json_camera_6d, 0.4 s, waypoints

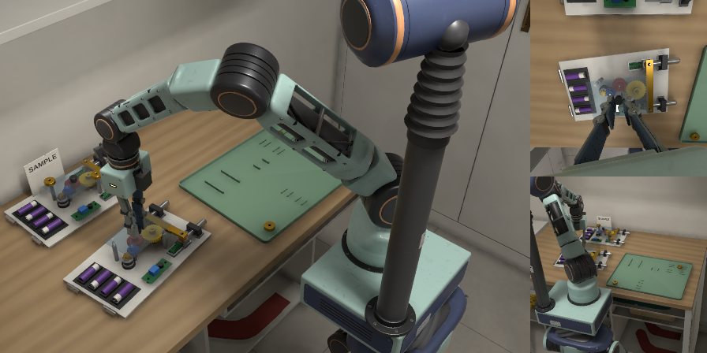R -287 107 1369, -1 77 64, 42 -58 69, 16. Base. Camera 1068, 0 -77 -64
{"arm": {"position": [-0.287, 0.107, 1.369], "rotation": [-0.905, -0.277, 0.322, 0.425, -0.580, 0.695], "gripper": 0.016}, "base": [0.000, 0.000, 0.000]}

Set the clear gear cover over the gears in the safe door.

{"arm": {"position": [-0.288, 0.109, 1.371], "rotation": [-0.905, -0.278, 0.322, 0.425, -0.580, 0.695], "gripper": 0.009}, "base": [0.000, 0.000, 0.000]}
